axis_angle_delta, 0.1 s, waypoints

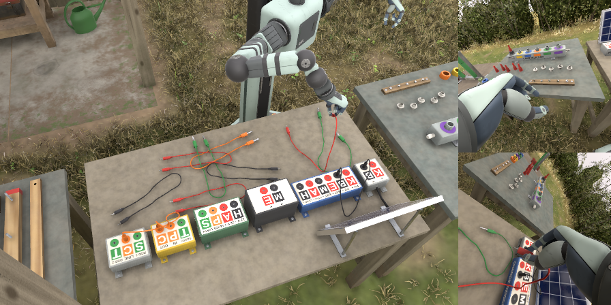R 458 -288 261, 5 -4 -100, 76 65 1, 1, tips 14 29 105, 14 48 106, 6 38 53, -9 36 46. L 346 374 252, 6 -54 -84, -99 -12 0, 14, tips 13 -20 104, 13 -58 105, 6 -37 62, -9 -34 55. Base. Camera 761 -1199 1238, -39 43 -81, 74 67 0

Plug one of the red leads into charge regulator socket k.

right position: 4.5 -0.7 -4.3; rotation: -0.71 -0.66 0.24 17.5; gripper: 0.0; thumb: 0.1 1.6 -0.6; index: 0.2 -1.6 -0.7; ring: 0.0 0.0 0.0
left position: 0.0 0.0 0.0; rotation: -0.96 -0.25 -0.11 0.1; gripper: 1.4; thumb: 0.0 0.0 0.0; index: 0.0 0.0 0.0; middle: -0.1 0.0 0.0; ring: 0.0 0.0 0.0
base: 0.0 0.0 0.0
